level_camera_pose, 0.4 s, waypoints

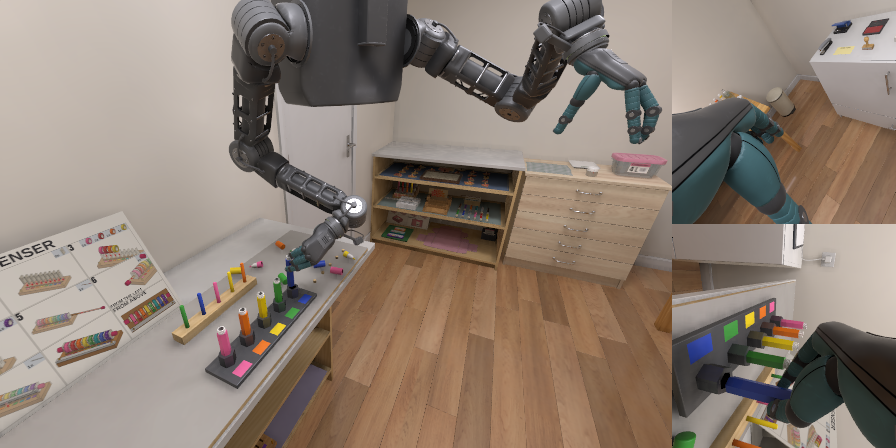R -126 447 682, -82 55 14, -18 -1 -98, 7, tips 17 31 125, 16 60 126, 7 45 64, -10 42 56. L 471 93 568, 0 100 0, -56 0 83, 96, tips 15 12 123, 21 -106 124, 4 -106 125, -13 -107 122. Base. Camera 570, -1 43 90, 100 1 0
R469612420418555514482499402007t500500500i500500500m500500500r500500500 L618523392500600500444500583096t500500500i500500500m500500500r500500500 B500500500

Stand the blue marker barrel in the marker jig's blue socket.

R469614420417554514483499401000t501510497i501492498m500499499r500501499
